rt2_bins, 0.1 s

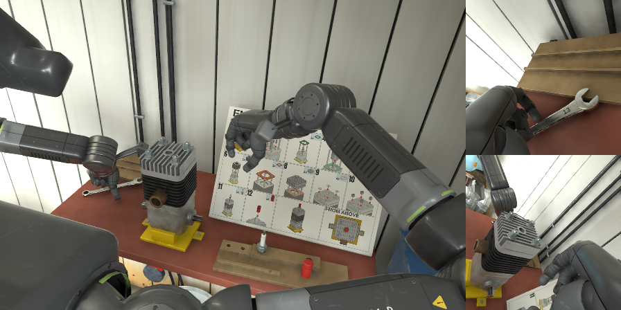R 455 -185 272, 13 23 -96, 48 84 26, 16, tips 15 25 124, 15 69 125, 7 43 74, -10 41 66, -21 40 59. L 565 205 6, 7 -6 -100, -70 -71 0, 35, tips 15 -12 111, 15 -81 113, 7 -44 74, -10 -40 66, -22 -39 60. Base. Camera -108 -326 633, 82 23 -52, 30 -95 5

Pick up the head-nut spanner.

0 128 128 128 128 128 128 212 128 128 128 128 128 128 128 128 128 128 128 128 128 128 128 130 130 128 127 128 125 178 128 128 128 128 128 128 128 128 128 128 128 128 128 128 128 128 128 128
